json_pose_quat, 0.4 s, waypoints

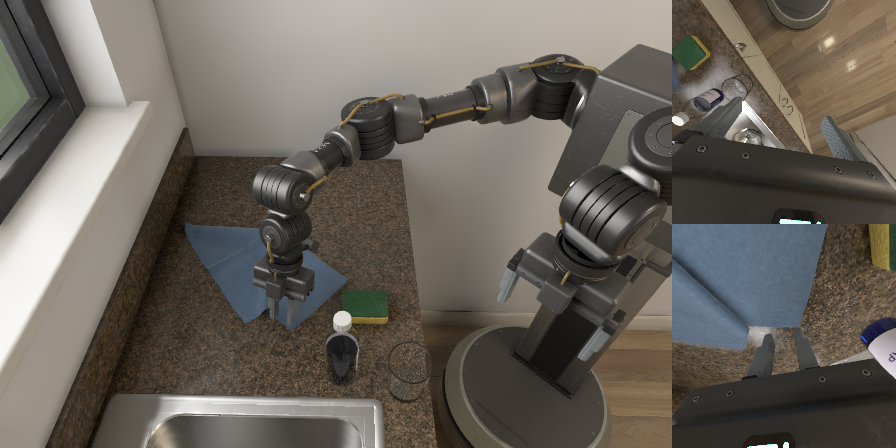R 678 -408 33, 23 12 -97, -40 92 2, 28. L 528 -3 308, 0 0 -100, 0 100 0, 110. Camera 974 50 850, -49 -50 -72, -72 69 1
{"right": {"position": [0.678, -0.408, 0.033], "rotation": [0.125, -0.199, 0.971, 0.038], "gripper": 0.028}, "left": {"position": [0.528, -0.003, 0.308], "rotation": [0.000, 0.000, 1.000, 0.000], "gripper": 0.110}}

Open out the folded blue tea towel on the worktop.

{"right": {"position": [0.680, -0.411, 0.013], "rotation": [0.123, -0.200, 0.971, 0.046]}, "left": {"position": [0.528, -0.004, 0.308]}}
